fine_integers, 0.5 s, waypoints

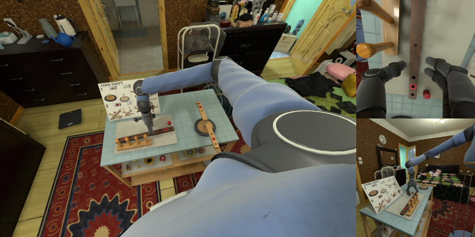R 696 -201 74, -1 0 -100, 95 -32 -1, 45, tips 0 -35 177, 15 33 178, -15 33 178. Base. Head -34 52. Camera 120 -48 940, 50 -34 -80, -56 -83 0
69596,-20061,7402,-25481,-18256,54,4544,0,-3471,17657,1517,3320,17837,-1517,3328,17807,0,0,0,-5989,9154

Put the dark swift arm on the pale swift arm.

69508,-20060,6558,-25549,-18318,133,4472,0,-3470,17654,1517,3304,17759,-1517,3324,17802,0,0,0,-5989,9154
